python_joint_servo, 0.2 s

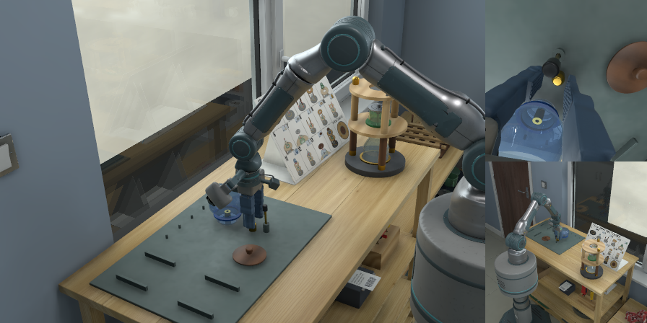R joints -14 49 95 0 36 6, 603 140 40, 0 0 -100, -14 99 0, 36. Torso joints 205. Base. Camera -195 1255 946, 52 -72 -46, -82 -57 -4
arm.servo_j([-0.241, 0.853, 1.650, -0.005, 0.635, 0.109])
arm.gripper.move(0.036)
torso.move(0.205)
base.move(0.000, 0.000, 0.000)

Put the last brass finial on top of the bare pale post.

arm.servo_j([-0.237, 0.879, 1.651, -0.005, 0.605, 0.106])
